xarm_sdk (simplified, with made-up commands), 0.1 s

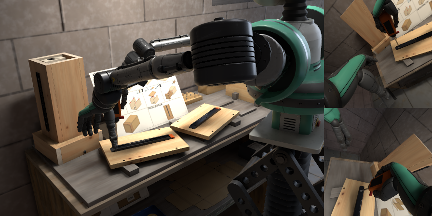R 515 231 1049, 3 5 -100, 75 66 5, 37, tips 8 19 124, 21 69 125, 4 72 125, -13 75 122, -28 83 110. L 396 399 1040, -1 -1 -100, -97 26 1, 96, tips 15 12 123, 21 -106 124, 4 -106 125, -13 -107 122, -28 -104 102. Base. Camera -207 944 1454, 54 -75 -38, -82 -58 -3
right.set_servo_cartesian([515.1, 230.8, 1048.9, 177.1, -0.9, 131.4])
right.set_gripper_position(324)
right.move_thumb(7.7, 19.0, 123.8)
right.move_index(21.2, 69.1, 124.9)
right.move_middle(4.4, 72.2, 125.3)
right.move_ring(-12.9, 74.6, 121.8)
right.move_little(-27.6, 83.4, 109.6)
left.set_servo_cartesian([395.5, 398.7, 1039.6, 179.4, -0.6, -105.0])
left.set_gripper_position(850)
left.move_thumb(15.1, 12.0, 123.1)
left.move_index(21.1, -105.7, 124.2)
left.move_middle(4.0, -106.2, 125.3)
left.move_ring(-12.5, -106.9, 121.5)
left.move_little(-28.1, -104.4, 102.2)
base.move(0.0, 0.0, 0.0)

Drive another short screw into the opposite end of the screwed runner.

right.set_servo_cartesian([514.2, 220.8, 1055.5, 177.1, -0.9, 130.9])
right.set_gripper_position(188)
right.move_thumb(7.7, 39.9, 118.9)
right.move_index(20.6, 57.7, 122.0)
right.move_middle(4.5, 65.1, 123.2)
right.move_ring(-12.5, 72.3, 121.4)
left.set_servo_cartesian([394.9, 398.4, 1039.6, 179.5, -0.6, -105.0])
base.move(0.1, 0.0, 0.0)
